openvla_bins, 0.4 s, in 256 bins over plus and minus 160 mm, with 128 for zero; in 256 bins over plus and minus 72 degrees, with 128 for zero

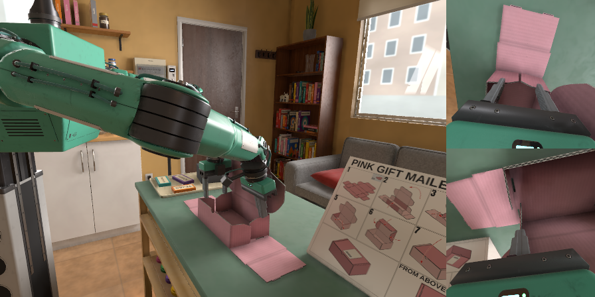R 120 195 780, 21 93 32, -50 -18 85, 0. L -28 161 947, 0 98 20, 86 -10 50, 68. Base. Camera 436, 1 -98 -21

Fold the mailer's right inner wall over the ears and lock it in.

130 119 65 123 130 138 0 128 128 128 128 128 128 154 128 128 128
